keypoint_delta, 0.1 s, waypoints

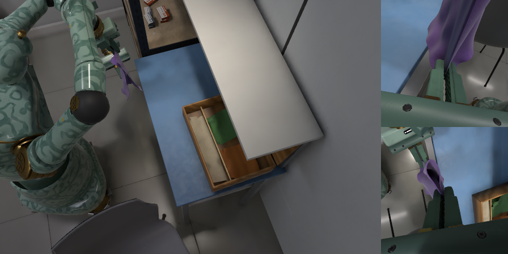R -258 879 665, 28 95 11, 89 -30 34, 3. L -261 1100 679, 45 46 -76, -86 0 -51, 5. Base. Camera 1144, 0 92 40, 100 0 0

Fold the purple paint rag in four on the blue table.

R500497499504497504496500501 L499508498497503500505503505 B500500500
